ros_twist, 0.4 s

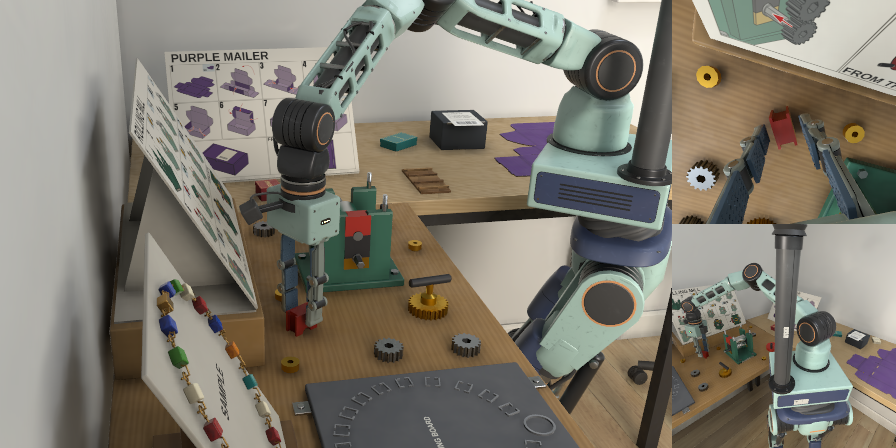R 349 528 43, 0 0 -100, 93 -36 0, 42. Base. Camera -116 1446 633, 37 -83 -41, -91 -42 3

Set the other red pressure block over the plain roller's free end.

twist: {linear: {x: 0.001, y: 0.001, z: -0.001}, angular: {x: 0.00, y: 0.00, z: 0.00}}
gripper: {position: 0.000}
cmd_vel: {linear: {x: 0.000, y: 0.000}, angular: {z: 0.000}}
